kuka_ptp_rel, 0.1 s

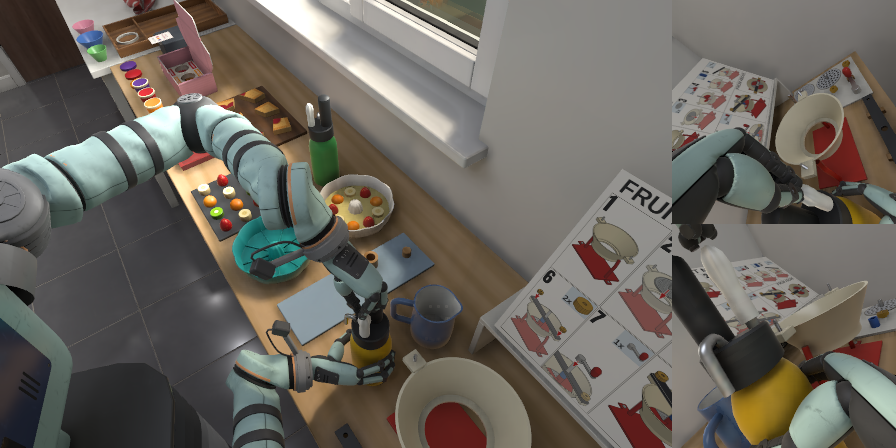R joints 58 -1 -92 71 12 -109 -134, 486 126 896, 79 57 -25, 58 -81 0, 60, tips 13 4 104, 17 76 105, 3 77 105. L joints 65 58 -51 118 88 -81 56, 467 107 1054, 0 0 -100, -77 64 0, 0, tips 13 -34 105, 18 -43 106, 3 -42 105. Torso joints 303. Base. Camera 407 -190 1594, 8 65 -76, 98 -21 -7

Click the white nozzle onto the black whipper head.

R: GRIP(44.7)
L: SET_thumb({thumb_x 0.0, thumb_y -1.6, thumb_z -0.8})
L: SET_index({index_x -0.4, index_y 0.3, index_z -1.1})
